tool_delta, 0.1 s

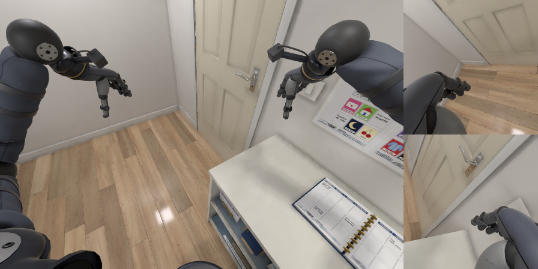R 257 280 418, 0 100 0, 23 0 97, 96, tips 15 -12 123, 21 106 124, 4 106 125, -13 107 122, -28 104 102. L -266 281 424, 0 100 0, -23 0 -97, 96, tips 15 12 123, 21 -106 124, 4 -106 125, -13 -107 122, -28 -104 102. Base. Head 13 45. Camera 669, 0 71 71, 100 0 0

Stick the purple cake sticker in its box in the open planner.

R499499500500500500500 L501500500500500500500 B500500434
